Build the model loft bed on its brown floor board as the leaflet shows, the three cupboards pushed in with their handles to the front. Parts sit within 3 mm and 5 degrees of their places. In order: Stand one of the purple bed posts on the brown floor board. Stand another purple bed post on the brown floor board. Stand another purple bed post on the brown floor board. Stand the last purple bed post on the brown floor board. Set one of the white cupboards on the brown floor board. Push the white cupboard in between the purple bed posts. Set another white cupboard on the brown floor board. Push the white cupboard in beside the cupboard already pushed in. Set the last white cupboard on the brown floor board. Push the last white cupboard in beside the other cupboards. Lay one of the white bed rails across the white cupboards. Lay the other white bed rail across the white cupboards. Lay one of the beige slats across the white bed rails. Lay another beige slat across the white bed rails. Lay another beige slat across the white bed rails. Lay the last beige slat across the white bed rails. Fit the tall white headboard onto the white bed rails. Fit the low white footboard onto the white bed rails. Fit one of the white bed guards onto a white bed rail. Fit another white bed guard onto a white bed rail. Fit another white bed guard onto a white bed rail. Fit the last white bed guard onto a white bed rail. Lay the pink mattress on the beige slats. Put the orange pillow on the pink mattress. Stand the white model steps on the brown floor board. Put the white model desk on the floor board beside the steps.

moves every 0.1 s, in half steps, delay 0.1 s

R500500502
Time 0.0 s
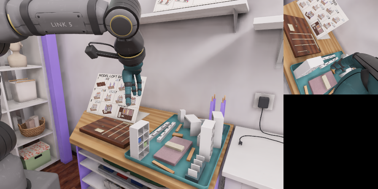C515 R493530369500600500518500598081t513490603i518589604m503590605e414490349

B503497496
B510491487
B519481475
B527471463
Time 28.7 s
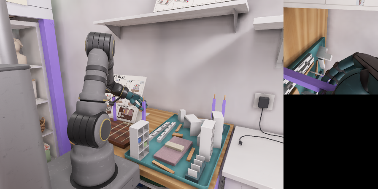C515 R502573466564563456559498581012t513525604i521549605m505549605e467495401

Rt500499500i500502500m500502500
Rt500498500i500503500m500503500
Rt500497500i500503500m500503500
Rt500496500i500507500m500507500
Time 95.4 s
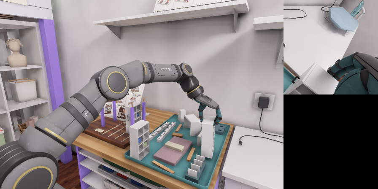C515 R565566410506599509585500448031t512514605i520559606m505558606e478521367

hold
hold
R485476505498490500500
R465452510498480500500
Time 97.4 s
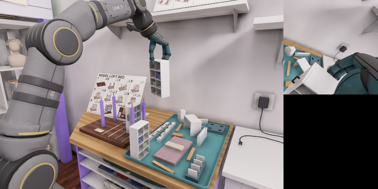C515 R515509426498600509588498547031t512514605i520559606m505558606e455494347

R448488519500452500500
R450494516500452500500
R450498516500452500500
R450498516502450500500
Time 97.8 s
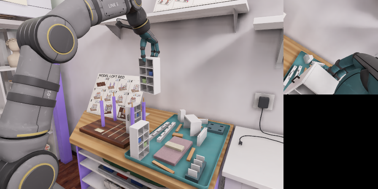C515 R505507429496600508571498570031t512514605i520559606m505558606e453492344

R450500516502450500500
R450498516502452500500
R452500516500452500500
R450500518500452500500
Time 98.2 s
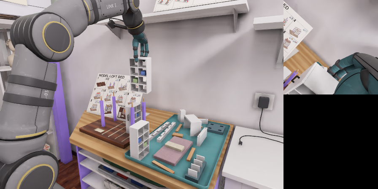C515 R498507432494600507551497586031t512514605i520559606m505558606e453492342

R450500518500452500500
R450500518502452500500
R452500516502452500500
R452500516502452500500
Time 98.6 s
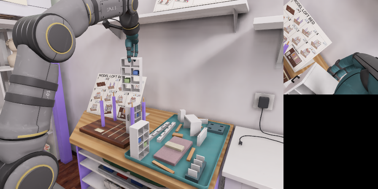C515 R488507435493600506522496598031t512514605i520559606m505558606e453492343

R452506516500452500500
R454514516500452500500
R456524515500452500500
R460534515502452500500
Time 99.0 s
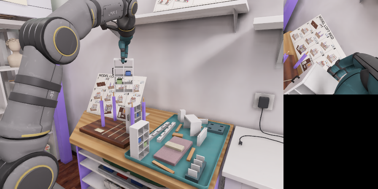C515 R479509438492600504493496600031t512514605i520559606m505558606e455493346

R462548514502450500500
R465560512500450500500
R469576511500452502500
R473592508500452502500
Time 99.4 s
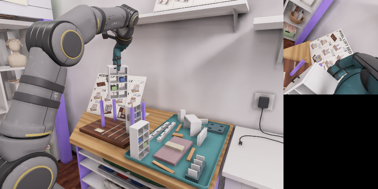C515 R474517440492600502468496595031t512514605i520559606m505558606e456494347

R475606508502452502500
R479618507502452500500
R481624507502452500500
R481626507500452500500
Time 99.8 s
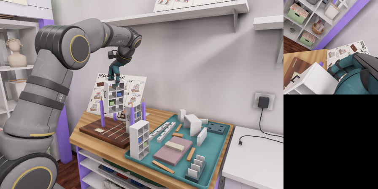C515 R469539442491600500440495580031t512514605i520559606m505558606e460497351

R483618505500458500500
R487610504500464500500
R490590502500476500500
R496570501
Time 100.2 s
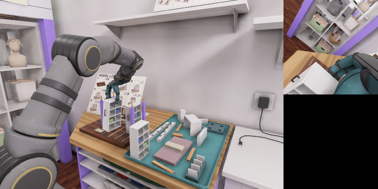C515 R466558442492600498423495564031t512514605i520559606m505558606e464502357

R498542500
hold
hold
hold
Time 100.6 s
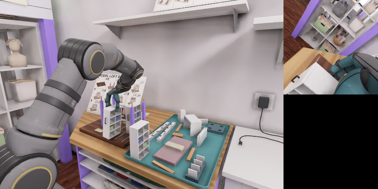C515 R466564443492600498422495563031t512514605i520559606m505558606e465503358

hold
R502504498502500500500
R501510496504500499500
R503512495
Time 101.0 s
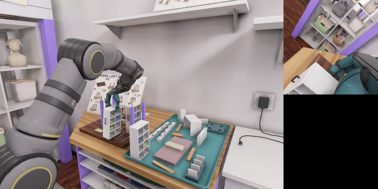C515 R466564442492600499422494563031t512514605i520559606m505558606e465503357

R505510495504500501500
R509506494
R511502492
R511500492500500500500
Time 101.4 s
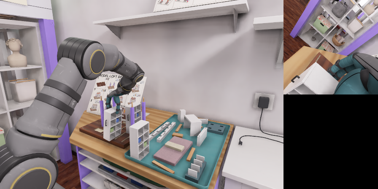C515 R467566442491600501422493563031t512514605i520559606m505558606e466502357

R507500495498500498500
R500500500495500493500
R489500508492500487500
R482502513489500484500
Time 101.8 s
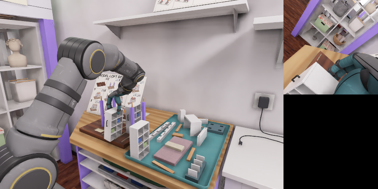C515 R467566441493600499422496563031t512515605i520559606m505558606e466502357

R480502515487500484500
R485502510490500487500
hold
hold
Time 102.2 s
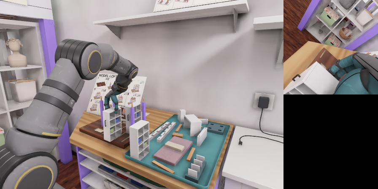C515 R464567443502600492422507563031t512515605i520558606m505558606e463503360

hold
R500500500502500498500
R496502503501500496500t501502500
Rt500501500i500499500
Rt500499500i500501500
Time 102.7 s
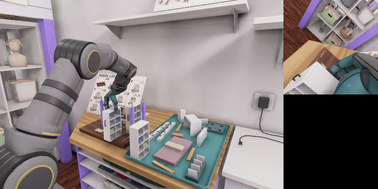C515 R464567444504600493422508563031t513515605i520558606m505558606e462503360

Rt500498500i500502500m500502500
Rt500497500i500503500m500503500
Rt500497500i500503500m500504500
Rt500495500i500507500m500507500
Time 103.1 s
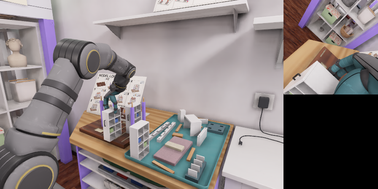C515 R464567444505600493422508563035t512513605i520561606m505560606e462503360

Rt500493500i500510500m500511500
Rt500496500
Rm500505500
hold
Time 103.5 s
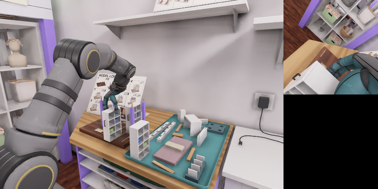C515 R464567444505600493422508563050t512507605i521570606m505569606e462503360

hold
R502476498502498500500t500502500i499499500m500497500
R499450496504498497500t500508500i499493500m500491500
R496426487513496492500t500510500i500490500m500488500
R490420477524496486500t500510499i500490499m500487499
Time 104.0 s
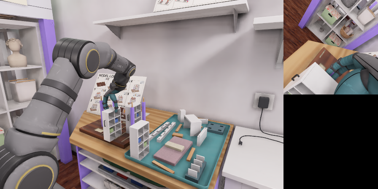C515 R464562443506600494422508562043t512511605i520567606m505565606e461501357

R484440462534494482500t500511499i500488499
R478468451540492481500t500510500i500494500m500494500
R472508440541490479500t500503500i500495500m500496500
R469540434541490479500t500503500i500496500
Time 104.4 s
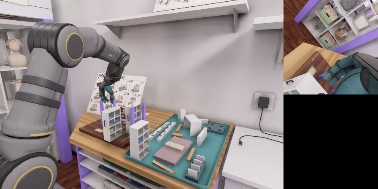C515 R461553438515598514420504560019t512523605i520556605m505554605e452492342

R471574436536494482500t501500500i500498500m500499500
R479602443528496485500
R488622461t500501500i500499500
R496628478507498495500m500499500
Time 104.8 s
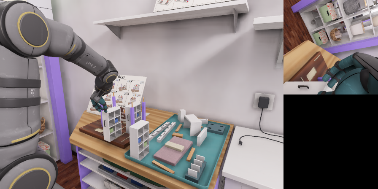C515 R457563429523591534418500558017t513524605i520553605m505553605e445489333

R499616492t500502500
R502594498i500499500
R509558509t500502500
R518528521
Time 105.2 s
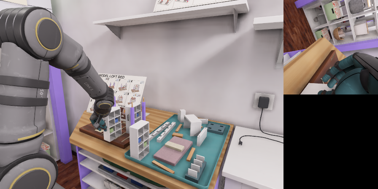C515 R456583427525590537418500557014t513525605i520552605m505552605e450490339

R526508536
R532500546
R537500553
R542498556
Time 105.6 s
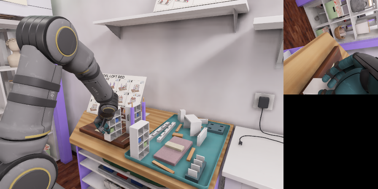C515 R460587433525590536418500557013t513527605i520552605m505552605e457494346

R544498558m500501500
R544498560
R542500560
R542500560
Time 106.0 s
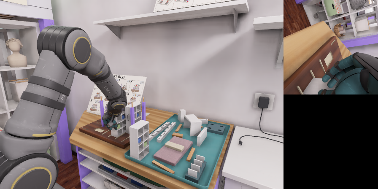C515 R467587443525590536418500557013t513527605i520552605m505552605e461498353

R537500551
R531498542
R523498529
R515498520
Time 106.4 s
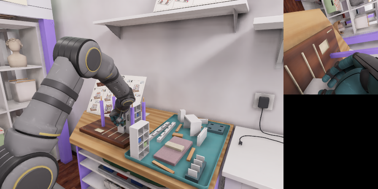C515 R473587451525590536418500557013t513527605i520552605m505553605e464502358

R505500505
R497498494
R494498491
hold
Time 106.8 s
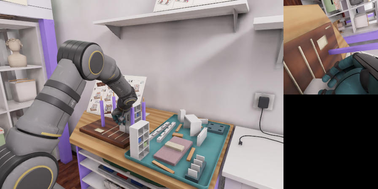C515 R474587452525590536418500557013t513527605i520552605m505553605e464503359

hold
hold
R496482490498508502500t500497500i500503500m500502500
R493468479498516502500t500492500i500509500m500508500
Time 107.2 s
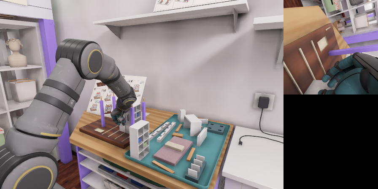C515 R474587452525590537418500557013t513527605i520552605m505553605e464503359

R491462471497528505500t500487500i500514500m500513500
R493468471497538505500t500484500i500516500m500516500
R496476472497544505500
R496480472497546505500
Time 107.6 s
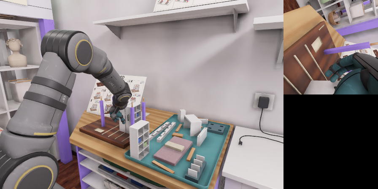C515 R472581447529591529431499573046t513511605i520569606m505569605e458497352

R497482472497548507500
R497484472497548507500
R497484472497548507500t500499500
R499486472497548507500
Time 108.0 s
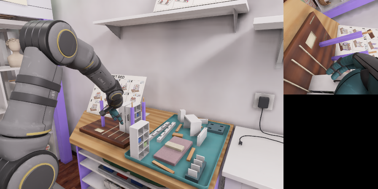C515 R472578442533593519454498589050t513508605i520571605m505571605e451493347

R501486471497550507500
R503486471497550507500
R505484471499550508500
R505484469499548508500
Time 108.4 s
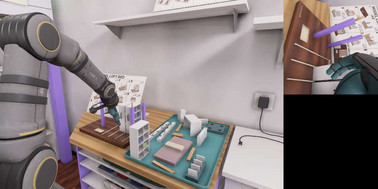C515 R472576436533594508482498598051t513507605i520571605m505571605e444491343

R507486468499548508500
R509486468499550506500
R513486468499550506500
R513484468501550506500e481496481
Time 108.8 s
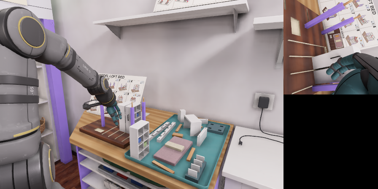C515 R473573430530596498510499599051t513507605i520571605m505571605e439490339

R515484467503550508500
R513486468503550508500
R515486467503550506500
R517486469503550506500
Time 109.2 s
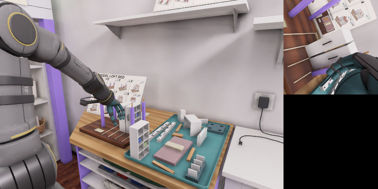C515 R475571424524597492538498592051t513507605i520571605m505571605e439489335

R518486471503550506500
R520486472503550506500
R520486472503548506500
R520486474503548506500
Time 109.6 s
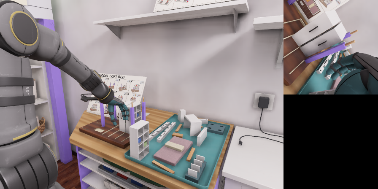C515 R478569419518598488563498577051t513507605i520571605m505571605e441489334

R522486474505548505500
R525484478505548505500
R525484478505548503500
R527486479505548503500e470504517
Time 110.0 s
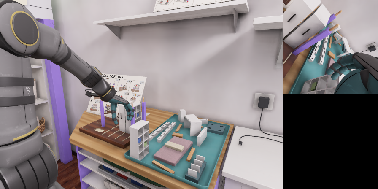C515 R481566415511599487583499556051t513507605i520571605m505571605e440489334

R525486482507548503500e463506522
R526486484507548503500e461508524
R526484486507548503500
R528484487506550501500
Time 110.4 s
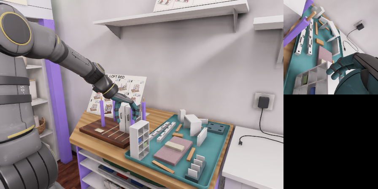C515 R485564412505599488595499531051t513507605i520571605m505571605e434490338

R527484490506550501500
R525486492506548501500
R523486494506548501500
R526486496506548501500
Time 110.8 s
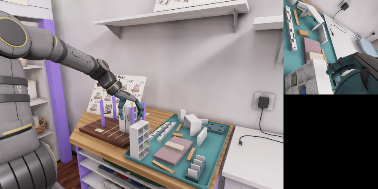C515 R489561411502600491600499502051t513507605i520571605m505571605e429493344

R524484498506548499500
R522484498506548499500
R522484500508548499500
R521486503508546499500
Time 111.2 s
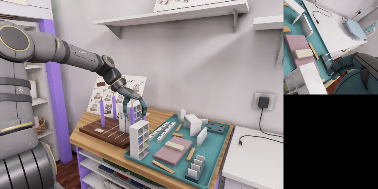C515 R493559411500600495596499473051t513507605i520571605m505571605e427496352

R516490501506532499500
hold
R504498499
hold
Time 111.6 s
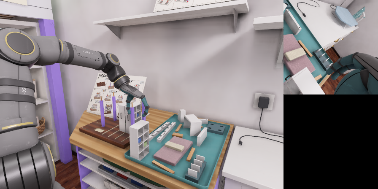C515 R495557411500600498592499460051t513507605i520571605m505571605e427498356

hold
R508500501502516500500
R514502502504530497500
R516516501504532497500
R512530502504526499500
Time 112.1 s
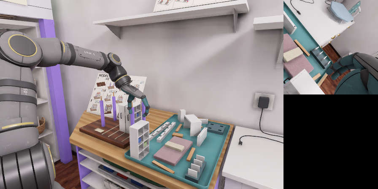C515 R496558411500600499587499450051t513507605i520571605m505571605e427500358

R508528501
R504516499
R502506500500502500500
hold
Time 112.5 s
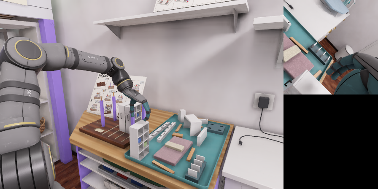C515 R497562412500600500582500443051t513507605i520571605m505571605e427503362

hold
hold
R502518500
R502536500
R502550500
